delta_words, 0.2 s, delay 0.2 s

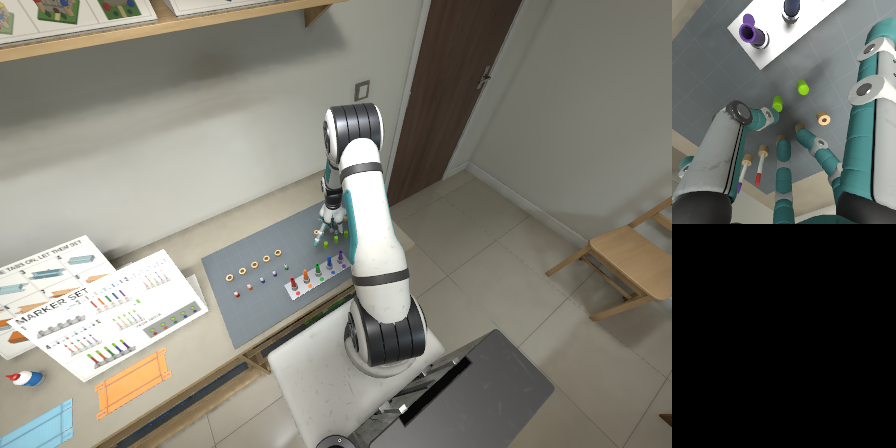R -11 869 631, 0 100 -1, -55 1 84, 30, tips 0 -23 146, 109 -35 133, 13 18 146, -14 18 146, -111 -36 131. Base. Camera 1000, 0 80 60, 100 0 0

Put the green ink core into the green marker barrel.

R right 11 down 5 away 90 tipaway 0 open 1t500500500i504498496m500500500r500501500l498499498 B500500500
